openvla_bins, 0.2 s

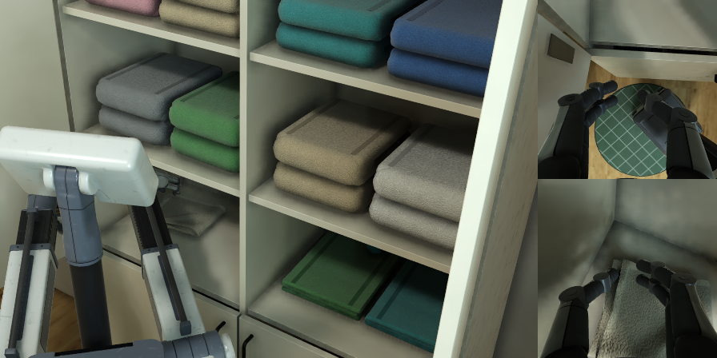R -310 31 2120, 29 29 91, 96 -6 -28, 24, tips 0 -21 146, 12 20 146, -12 20 146. L -491 167 1826, 18 64 74, 84 29 -45, 26, tips 0 22 145, 12 -21 147, -12 -21 147. Camera 2026, 2 -86 -51

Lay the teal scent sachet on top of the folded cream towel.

125 129 112 133 128 143 50 128 128 128 128 128 128 128 128 128 128 128 128 128 128 128 53 128 128 128 128 128 128 128 128 128
